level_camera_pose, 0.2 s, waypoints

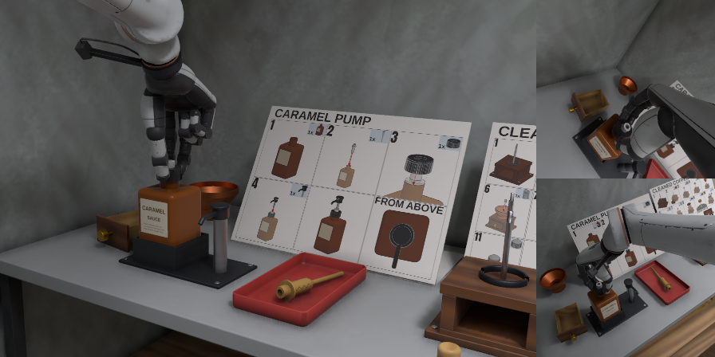R -172 222 1077, 0 100 0, 19 0 98, 35, tips 21 38 176, 33 94 178, 8 95 177, -15 61 80, -31 59 72. Camera 400, 0 22 98, 100 -2 0
R457555519500600500519500598035t500500500i500500500m500500500r500500500l500500500

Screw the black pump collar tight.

R457555519501600500538500592020t504523494i499488497m500491497l501500500
